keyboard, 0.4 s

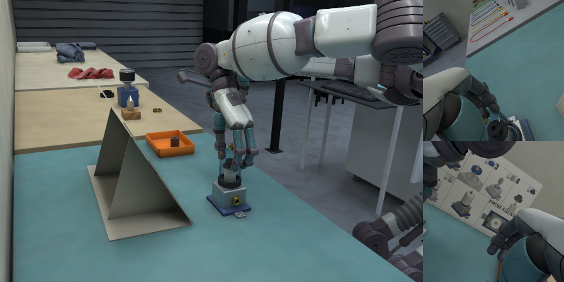R 62 298 1145, -1 100 0, -95 -1 -32, 47, tips 22 25 153, 34 92 155, 9 91 155. L 61 361 878, -1 100 0, -56 -1 83, 51, tips 21 -21 153, 34 -93 155, 9 -94 154. Camera 1293, 1 34 94, 100 -4 0

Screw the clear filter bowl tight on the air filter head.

L> d1 f1 q12 x18 thumb 2 -18 -3 index -1 7 -1 middle 0 6 -2
